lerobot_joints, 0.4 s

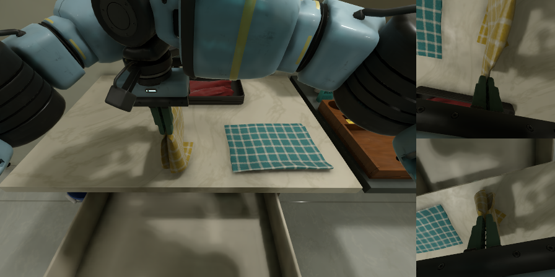R joints 139 -4 -87 72 100 -96 77, 510 88 954, 7 -1 -100, 1 100 -1, 4. L joints 133 4 -80 41 -92 104 -142, 665 87 954, -1 -1 -100, -1 100 -1, 2. Torso joints 300. Base. Head 0 45. Camera 228 0 1203, 71 0 -71, 0 -100 0
{"right_j1.pos": 138.9, "right_j2.pos": -3.7, "right_j3.pos": -87.0, "right_j4.pos": 72.4, "right_j5.pos": 99.9, "right_j6.pos": -95.9, "right_j7.pos": 77.3, "right_grip.pos": 4, "left_j1.pos": 132.8, "left_j2.pos": 4.1, "left_j3.pos": -79.8, "left_j4.pos": 41.0, "left_j5.pos": -91.8, "left_j6.pos": 103.8, "left_j7.pos": -142.1, "left_grip.pos": 2, "t1.pos": 299.7, "forward.pos": 0.0, "left.pos": 0.0, "turn_left.pos": 0.0, "pan.pos": 0.0, "tilt.pos": 44.9}

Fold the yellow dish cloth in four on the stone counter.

{"right_j1.pos": 138.9, "right_j2.pos": -3.6, "right_j3.pos": -86.9, "right_j4.pos": 72.8, "right_j5.pos": 99.9, "right_j6.pos": -95.9, "right_j7.pos": 77.6, "right_grip.pos": 4, "left_j1.pos": 132.7, "left_j2.pos": 4.1, "left_j3.pos": -79.8, "left_j4.pos": 41.1, "left_j5.pos": -91.8, "left_j6.pos": 103.8, "left_j7.pos": -142.1, "left_grip.pos": 3, "t1.pos": 299.7, "forward.pos": 0.1, "left.pos": 0.0, "turn_left.pos": 0.0, "pan.pos": 0.0, "tilt.pos": 44.9}
